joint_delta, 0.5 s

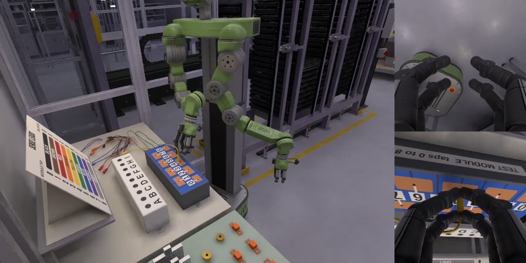R joints -55 -3 56 63 22 -126 7, 439 155 959, 44 -3 -90, 9 100 1, 0, tips 18 -5 147, 18 6 147, -18 8 147, -18 -9 147. L joints 104 -27 44 59 153 91 -103, 10 487 667, 0 0 -100, 89 46 0, 26, tips 18 21 147, 18 -21 147, -18 -21 147, -18 21 147. Torso joints 740. Base. Camera 1078 839 1586, -65 -58 -49, -64 76 -6

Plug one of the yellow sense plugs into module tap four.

R505506507492513487501500t500510495i500485493m500486494r500516493 L500499501501500501500499t500500500i500500500m500500500r500499500 B500500500
